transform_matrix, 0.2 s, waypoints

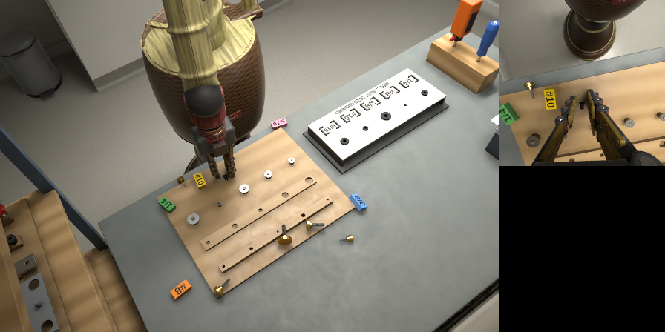R 420 -123 32, -4 1 -100, 6 100 0, 23. Base. Camera 1026 -256 891, -55 19 -81, 45 89 -9
matrix: -0.998 0.059 -0.035 0.420 0.059 0.998 0.005 -0.123 0.036 0.003 -0.999 0.032; gripper: 0.023
base: 0.000 0.000 0.000

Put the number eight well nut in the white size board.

matrix: -0.998 0.059 -0.033 0.420 0.059 0.998 0.005 -0.122 0.034 0.003 -0.999 0.030
